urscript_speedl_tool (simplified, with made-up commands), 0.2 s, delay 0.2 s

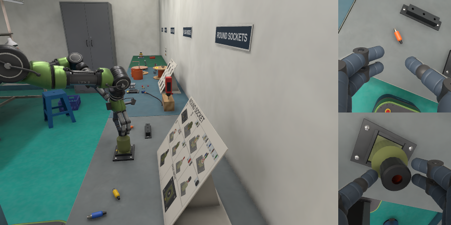R -207 416 832, 13 98 -17, 60 -21 -77, 43, tips 0 -31 146, 12 29 146, -12 29 147. L -323 341 1064, 53 83 17, 41 -7 -91, 27, tips 0 22 145, 12 -22 147, -12 -21 147. Base. Camera 531, 0 37 93, 100 0 0

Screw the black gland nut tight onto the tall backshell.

right: speedl(in_tool([-0.002, -0.001, 0.000, 0.03, 0.41, -2.00]), a=5)
right: rq_move(169)
right: set_thumb([0.000, 0.000, 0.000])
right: set_index([0.000, 0.000, 0.000])
right: set_middle([0.000, 0.000, 0.000])
left: speedl(in_tool([0.000, 0.000, 0.000, 0.00, 0.00, 0.00]), a=5)
left: rq_move(201)
left: set_thumb([0.000, 0.000, 0.000])
left: set_index([0.000, 0.000, 0.000])
left: set_middle([0.000, 0.000, 0.000])
set_base([0.000, 0.000, 0.00])
